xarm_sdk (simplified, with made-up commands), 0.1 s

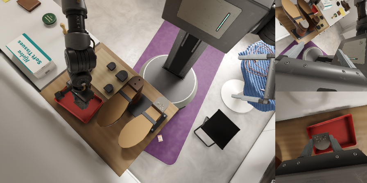R 671 -261 902, 28 -3 -96, -10 -100 0, 53. L 364 204 1203, 5 -74 -67, -83 -40 39, 110. Camera 744 35 1686, -31 -13 -94, -55 84 6
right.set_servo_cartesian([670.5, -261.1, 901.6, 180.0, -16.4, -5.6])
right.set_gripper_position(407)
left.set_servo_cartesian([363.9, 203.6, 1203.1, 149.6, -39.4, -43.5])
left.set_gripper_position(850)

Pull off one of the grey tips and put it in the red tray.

right.set_servo_cartesian([671.6, -261.5, 885.5, 180.0, -16.6, -5.7])
right.set_gripper_position(317)
left.set_servo_cartesian([363.4, 203.8, 1203.5, 149.6, -39.4, -43.6])
